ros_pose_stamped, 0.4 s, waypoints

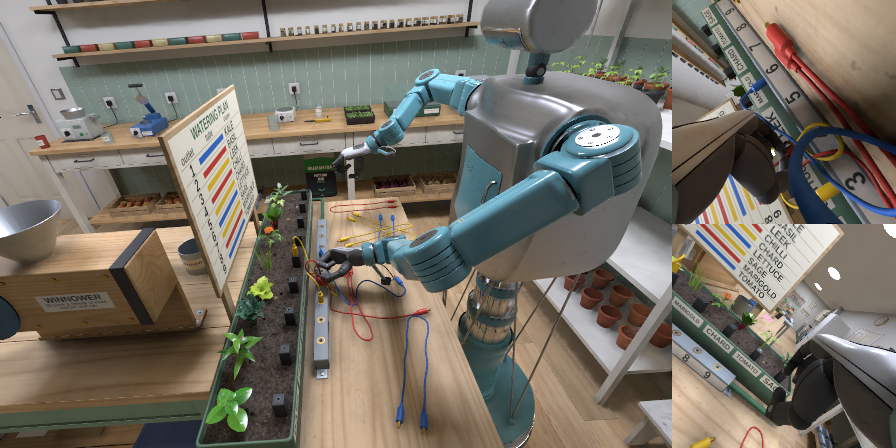R 444 -332 175, 36 0 -93, 93 0 36, 12, tips 17 28 106, 18 66 108, 6 44 74. L 546 69 75, 80 57 -21, -58 82 0, 0, tips 17 -38 105, 19 -53 108, 6 -44 64. Base. Camera 479 717 652, 1 -84 -54, -100 3 -7
right_pose: {position: {x: 0.4445, y: -0.3315, z: 0.1751}, orientation: {x: 0.695, y: 0.696, z: 0.128, w: 0.131}}
right_gripper: {position: 0.0121}
right_thumb: {thumb_x: 0.0174, thumb_y: 0.0276, thumb_z: 0.1065}
right_index: {index_x: 0.0177, index_y: 0.0658, index_z: 0.1080}
right_middle: {middle_x: 0.0062, middle_y: 0.0436, middle_z: 0.0742}
left_pose: {position: {x: 0.5457, y: 0.0690, z: 0.0746}, orientation: {x: -0.236, y: 0.739, z: 0.190, w: 0.601}}
left_gripper: {position: 0.0000}
left_thumb: {thumb_x: 0.0174, thumb_y: -0.0377, thumb_z: 0.1055}
left_index: {index_x: 0.0192, index_y: -0.0532, index_z: 0.1079}
left_middle: {middle_x: 0.0064, middle_y: -0.0437, middle_z: 0.0636}
base: {forward: 0.0000, left: 0.0000, turn_left: 0.000}

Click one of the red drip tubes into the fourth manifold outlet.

right_pose: {position: {x: 0.4453, y: -0.3321, z: 0.1762}, orientation: {x: 0.695, y: 0.696, z: 0.129, w: 0.131}}
right_gripper: {position: 0.0124}
right_thumb: {thumb_x: 0.0170, thumb_y: 0.0268, thumb_z: 0.1070}
right_index: {index_x: 0.0172, index_y: 0.0663, index_z: 0.1076}
right_middle: {middle_x: 0.0061, middle_y: 0.0437, middle_z: 0.0734}
left_pose: {position: {x: 0.5454, y: 0.0690, z: 0.0746}, orientation: {x: -0.234, y: 0.743, z: 0.191, w: 0.598}}
left_thumb: {thumb_x: 0.0191, thumb_y: -0.0432, thumb_z: 0.1021}
left_index: {index_x: 0.0202, index_y: -0.0492, index_z: 0.1034}
left_middle: {middle_x: 0.0063, middle_y: -0.0444, middle_z: 0.0677}
base: {forward: 0.0004, left: 0.0003, turn_left: 0.000}
